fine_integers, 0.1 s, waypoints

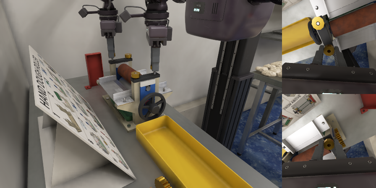R 472 -124 208, 0 0 -100, -43 -90 0, 26. L 404 76 208, 0 0 -100, -44 -90 0, 26. Base. Camera 696 526 391, -42 -78 -47, -88 48 -1
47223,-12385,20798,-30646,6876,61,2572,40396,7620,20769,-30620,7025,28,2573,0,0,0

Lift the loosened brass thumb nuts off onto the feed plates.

47287,-12271,23457,-30342,8080,52,1797,40265,7536,23063,-30616,7031,8,1795,-16,3,0
